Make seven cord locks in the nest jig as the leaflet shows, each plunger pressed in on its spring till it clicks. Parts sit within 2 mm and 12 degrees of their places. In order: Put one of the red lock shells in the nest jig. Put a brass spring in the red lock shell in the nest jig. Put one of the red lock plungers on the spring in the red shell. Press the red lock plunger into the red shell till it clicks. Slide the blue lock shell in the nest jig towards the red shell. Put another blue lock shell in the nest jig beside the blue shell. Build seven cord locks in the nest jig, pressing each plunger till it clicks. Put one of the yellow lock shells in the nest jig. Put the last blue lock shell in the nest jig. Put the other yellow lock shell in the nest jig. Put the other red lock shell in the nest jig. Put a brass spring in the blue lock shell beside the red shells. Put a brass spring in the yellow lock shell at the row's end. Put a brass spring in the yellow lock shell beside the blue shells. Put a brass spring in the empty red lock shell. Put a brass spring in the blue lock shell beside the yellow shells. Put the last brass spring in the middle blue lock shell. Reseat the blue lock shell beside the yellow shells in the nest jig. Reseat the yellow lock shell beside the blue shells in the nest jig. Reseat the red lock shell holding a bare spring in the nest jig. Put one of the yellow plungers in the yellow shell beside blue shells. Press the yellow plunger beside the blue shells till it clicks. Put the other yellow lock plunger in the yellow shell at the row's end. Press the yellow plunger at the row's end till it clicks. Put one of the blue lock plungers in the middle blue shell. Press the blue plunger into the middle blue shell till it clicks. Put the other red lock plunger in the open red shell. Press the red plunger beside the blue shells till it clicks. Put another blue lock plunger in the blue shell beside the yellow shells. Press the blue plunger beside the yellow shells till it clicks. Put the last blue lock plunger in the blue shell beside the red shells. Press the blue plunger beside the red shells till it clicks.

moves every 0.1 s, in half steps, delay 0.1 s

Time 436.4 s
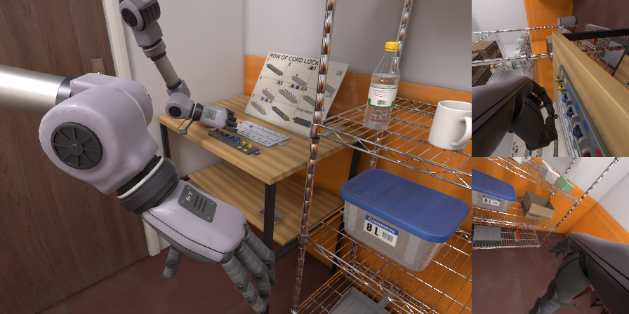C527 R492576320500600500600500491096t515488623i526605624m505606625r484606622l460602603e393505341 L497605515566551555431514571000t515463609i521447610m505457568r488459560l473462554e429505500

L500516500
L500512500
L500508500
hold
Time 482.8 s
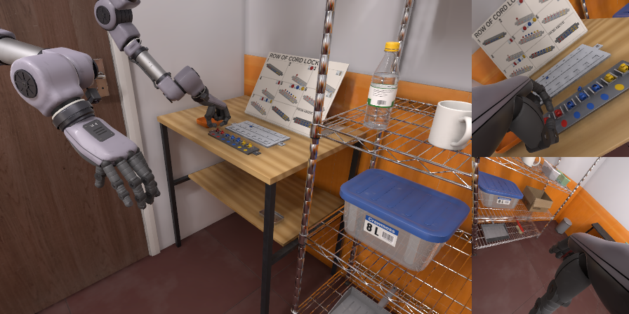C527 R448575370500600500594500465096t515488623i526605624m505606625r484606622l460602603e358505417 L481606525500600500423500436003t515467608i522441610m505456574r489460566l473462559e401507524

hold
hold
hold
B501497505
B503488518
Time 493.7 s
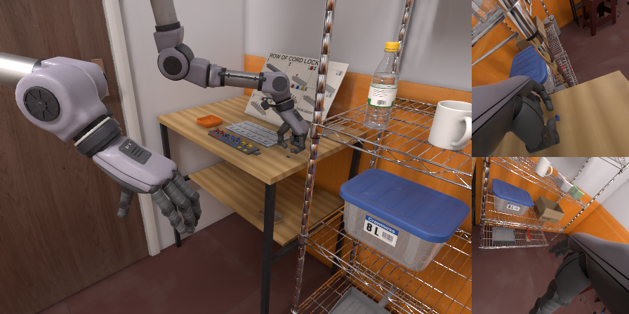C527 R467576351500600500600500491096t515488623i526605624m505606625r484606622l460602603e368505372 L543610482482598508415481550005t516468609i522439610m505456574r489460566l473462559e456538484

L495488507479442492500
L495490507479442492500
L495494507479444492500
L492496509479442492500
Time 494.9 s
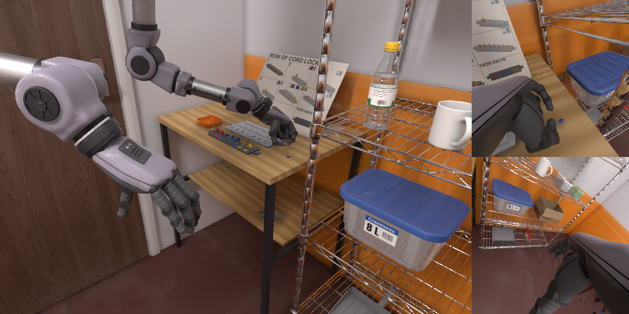C527 R467576351500600500600500491096t515488623i526605624m505606625r484606622l460602603e368505372 L540609485521590462422493438005t516468609i522439610m505456574r489460566l473462559e434538481

L495518503489470496500
L498518502492480499500
L500512500496488499500
L500506500
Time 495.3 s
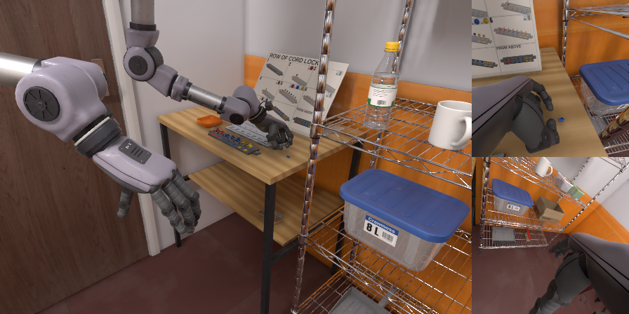C527 R467576351500600500600500491096t515488623i526605624m505606625r484606622l460602603e368505372 L539612485531587461435489425005t516468609i522439610m505456574r489460566l473462559e433538479

hold
L500502502
hold
hold
L508508491500498498500
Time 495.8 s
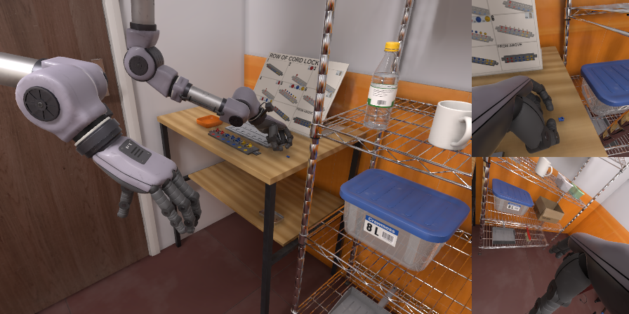C527 R467576351500600500600500491096t515488623i526605624m505606625r484606622l460602603e368505372 L539613485531587461436489424005t516468609i522439610m505456574r489460566l473462559e433538478

L513514484500496498500
L513518484
L508516491
L502514498
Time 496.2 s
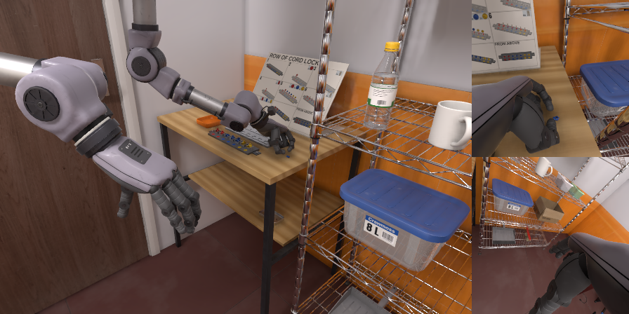C527 R467575351500600500600500491096t515488623i526605624m505606625r484606622l460602603e368505372 L541615482533586462437490423005t516468609i522439610m505456574r489460566l473462559e436538476

L500512498
L500508500
hold
L500502500
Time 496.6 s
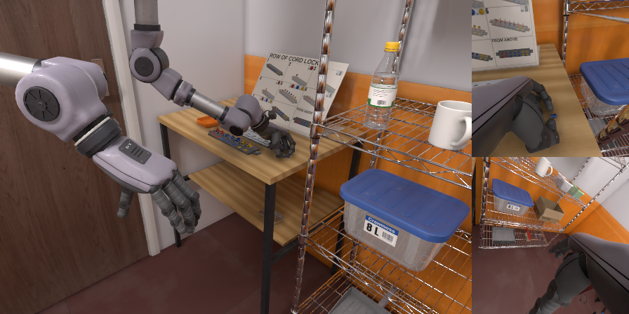C527 R467576351500600500600500491096t515488623i526605624m505606625r484606622l460602603e368505372 L542618482533587462437490423005t516468609i522439610m505456574r489460566l473462559e438539476

Lt500498500i500503500
Lt500495500i500506500
hold
Lt500496500i500506499
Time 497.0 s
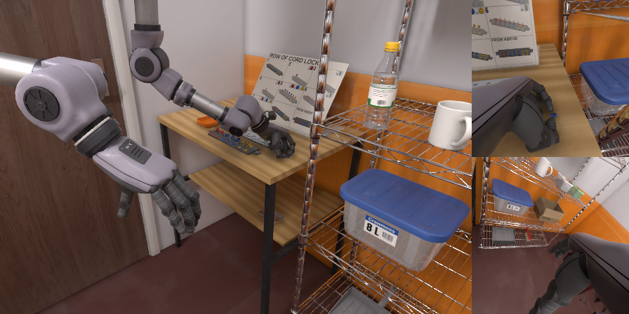C527 R467576351500600500600500491096t515488623i526605624m505606625r484606622l460602603e368505372 L542618482533586462437490423002t516467609i522442610m505456574r489460566l473462559e438539476

Lt500497500i500506499
Lt500497500
Lt500500499i500502499
Lt501498498i500503497m500500497r500499498l500500498
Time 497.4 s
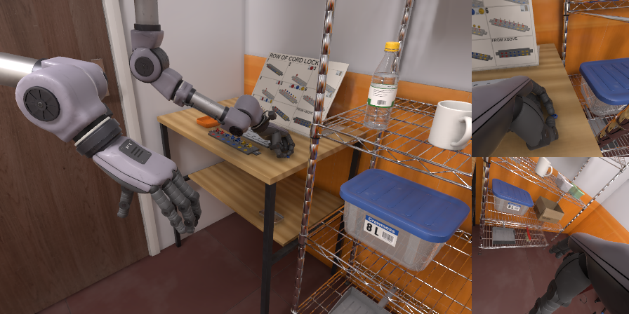C527 R467576351500600500600500491096t515488623i526605624m505606625r484606622l460602603e368505372 L542618482533586462437490423000t516463609i521447611m505456574r489460566l473462559e438539476

Lr500500497
Lt500497499i500504498m500500497l500500497
Lm500500497r500500497
Lm500500497l500499498
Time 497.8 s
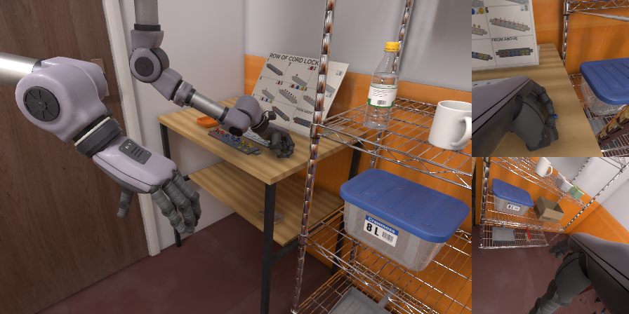C527 R467576351500600500600500491096t515488623i526605624m505606625r484606622l460602603e368505372 L542618482533586462437490423000t516464608i521447610m505456571r489460563l473462557e438539476

Lr500499498
L500498500
L500486500
L500474502502500500500
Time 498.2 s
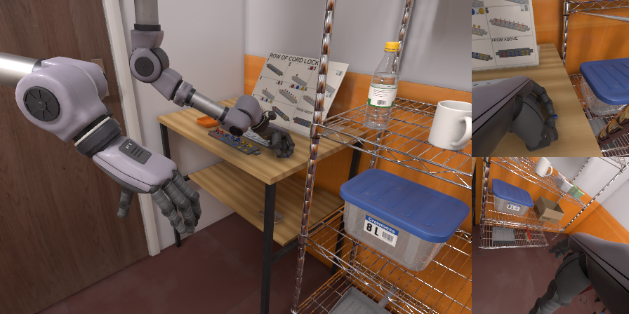C527 R467576351500600500600500491096t515488623i526605624m505606625r484606622l460602603e368505372 L542618482533587462437490423000t515464609i521447610m505456569r489459561l473461555e437538476

L493468505508506500500
L486470508518512499500
L478476510525518499500
L477480512529522497500
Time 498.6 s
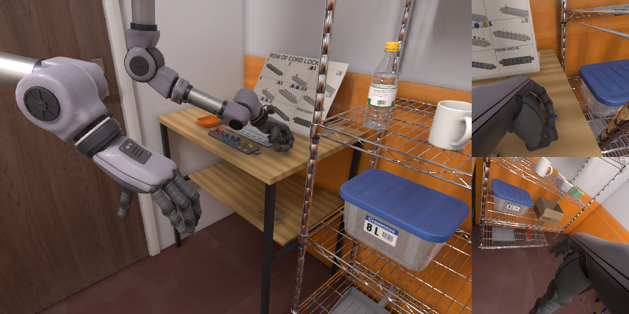C527 R467576351500600500600500491096t515488623i526605624m505606625r484606622l460602603e368505372 L540612483531589466434495425000t515464609i521447610m505456569r489459561l473461555e434538476

L475482514531524498500
L475486514531524498500
L475488512531524498500
L475490514531524498500
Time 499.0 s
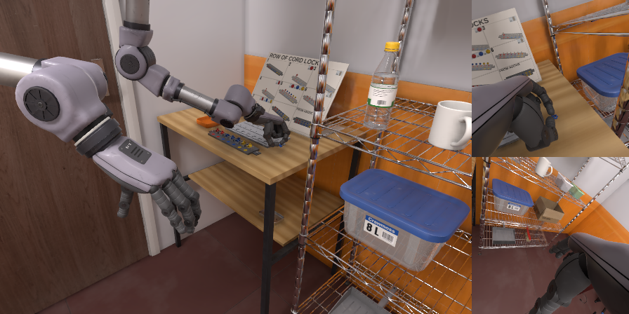C527 R467576351500600500600500491096t515488623i526605624m505606625r484606622l460602603e368505372 L535609486528594481422511438000t515464609i521447610m505456569r489459561l473461555e427537477

L475492514531524498500
L473492513531524498500
L473494513531524498500
L473494513531524496500
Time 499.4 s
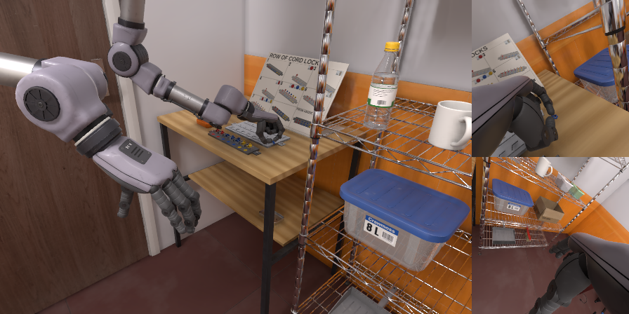C527 R467576351500600500600500491096t515488623i526605624m505606625r484606622l460602603e368505372 L530607490528596498413524456000t515464609i521447610m505456569r489459561l473461555e421535480

L475496516529522495500
L473496513529522497500
L475494514531524498500
L473494513531524498500
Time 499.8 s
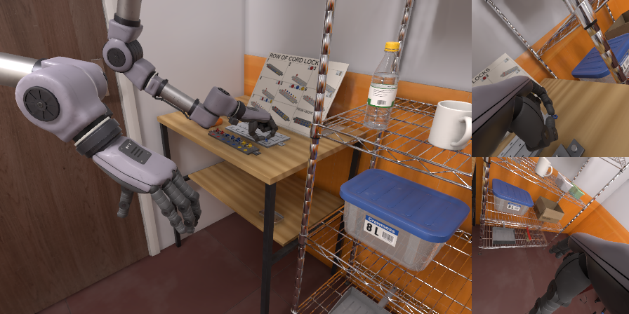C527 R467576351500600500600500491096t515488623i526605624m505606625r484606622l460602603e368505372 L525605493531594515409534478000t515464609i521447610m505456569r489459561l473461555e416533487

L475496514529524497500
L473498513529524497500
L473498515531524498500
L473498515531524498500t501496499m500500499
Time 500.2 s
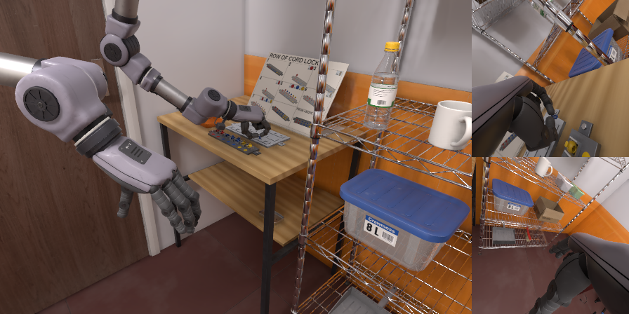C527 R467576351500600500600500491096t515488623i526605624m505606625r484606622l460602603e368505372 L519604497537588530408538502000t515464609i521447610m505456569r489459561l473461555e412529496

L475496516531524498500
L473498515531524498500
L473498515531524498500
L473500515531524500500t501497498
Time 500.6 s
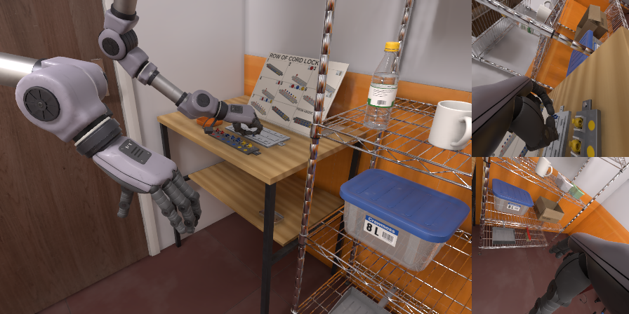C527 R467576351500600500600500491096t515488623i526605624m505606625r484606622l460602603e368505372 L514603500545579542411537526000t515464609i521447610m505456568r489459561l473461555e408525503

L473498515531524498500
L473500515531524498500
L472500517531524498500
L472500517531522500500
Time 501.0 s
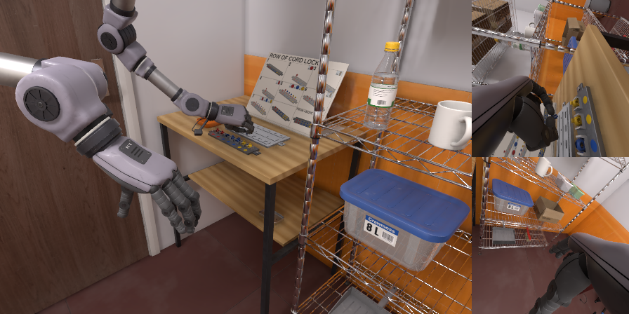C527 R467576351500600500600500491096t515488623i526605624m505606625r484606622l460602603e368505372 L508603504554567551418529549000t516464609i521447610m505456568r489459561l473461555e406522509

L475500516529520499500
L477502514525520499500
L482502511519516497500
L488500508514510499500
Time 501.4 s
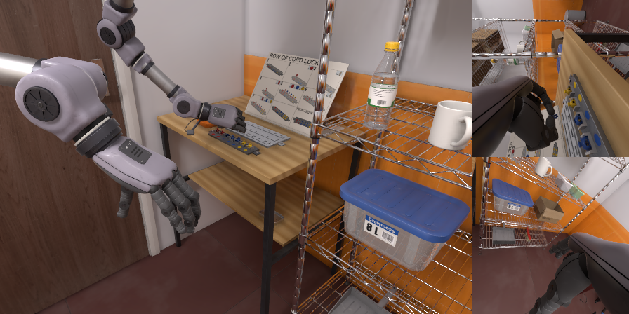C527 R467576351500600500600500491096t515488623i526605624m505606625r484606622l460602603e368505372 L503602508564555554428517567000t516464609i521447610m505456568r489459561l473461555e405518515

L493500503508506500500
L498500502
hold
hold
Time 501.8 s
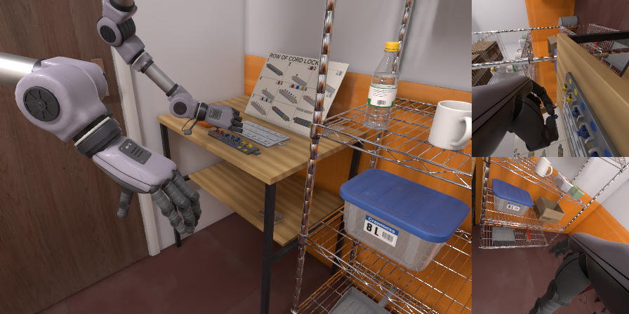C527 R467576351500600500600500491096t515488623i526605624m505606625r484606622l460602603e368505372 L502602508566551555431514571000t516464609i521447610m505456568r489459561l473461555e405517515

hold
L500510500
L500518500
L500524500
L500522500
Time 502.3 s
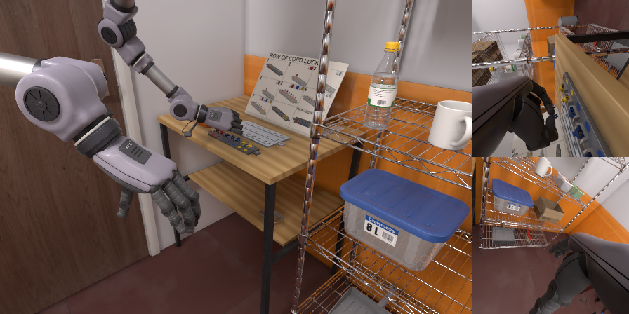C527 R467576351500600500600500491096t515488623i526605624m505606625r484606622l460602603e368505372 L502605508566551555431515571000t516464609i521447610m505456568r489459561l473461555e405518515

L500520500
L500516500
L500512500
L500506500
